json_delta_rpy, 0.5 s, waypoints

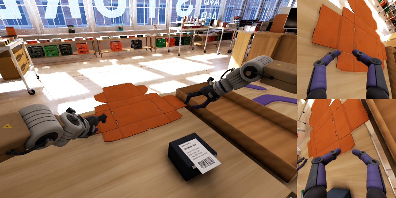R 535 -503 91, 61 30 -73, -33 -75 -58, 29, tips 0 -23 146, 0 22 146. L 621 -85 63, 66 -42 -62, 6 -80 60, 30, tips 0 23 146, 0 -23 147. Base. Head -28 30. Camera 110 -46 466, 76 -41 -51, -47 -88 0

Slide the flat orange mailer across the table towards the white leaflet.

{"right": {"position": {"x": 57.4, "y": -3.4, "z": -23.6}, "thumb": {"thumb_x": 0.0, "thumb_y": -0.6, "thumb_z": -0.4}, "index": {"index_x": 0.0, "index_y": 0.9, "index_z": 0.2}}, "left": {"position": {"x": -0.3, "y": -1.2, "z": -1.9}, "rotation": {"roll": 0.5, "pitch": 0.4, "yaw": -0.2}, "thumb": {"thumb_x": 0.0, "thumb_y": 0.5, "thumb_z": -0.2}, "index": {"index_x": 0.0, "index_y": 0.0, "index_z": -0.5}}, "base": {"forward": 0.1, "left": -0.2, "turn_left": 0.0}}
